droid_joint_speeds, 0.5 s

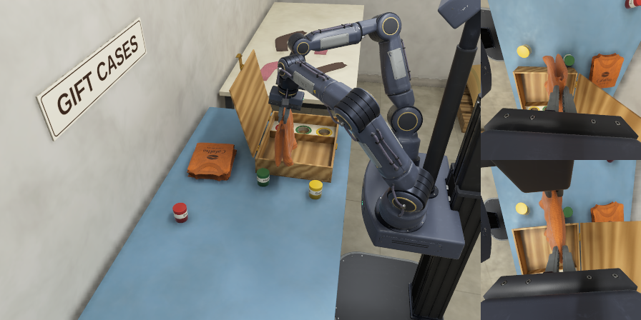R joints -5 21 19 83 -22 75 -64, 487 -130 321, 13 14 -98, 99 0 14, 6. L joints -16 35 31 74 -32 79 -43, 486 -20 321, 13 -14 -98, 99 -1 14, 7. Torso joints 510. Base. Camera 276 1221 1113, 23 -76 -61, -97 -25 -5

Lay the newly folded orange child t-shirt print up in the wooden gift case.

[0.00, 0.00, 0.00, 0.00, 0.00, 0.00, 0.00, 0.96, 0.00, 0.00, 0.00, 0.00, 0.00, 0.00, 0.00, 0.96, 0.000, -0.003, -0.214, -0.002]
